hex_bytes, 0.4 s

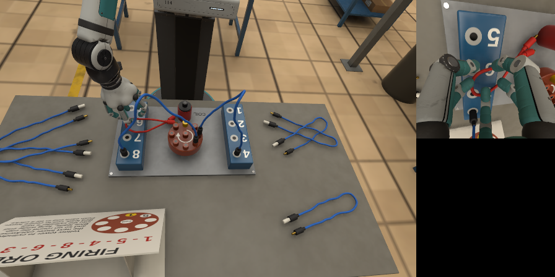R -184 628 488, 19 98 8, 69 -8 -71, 40, tips 0 -28 147, 27 -8 147, 17 23 146, -17 23 146, -27 -9 147. Base. Camera 1537, 10 84 54, 99 -12 0

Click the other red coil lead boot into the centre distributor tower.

78A78B7C58CD956421BE3800800800800800800800800800800800800800800800800800800
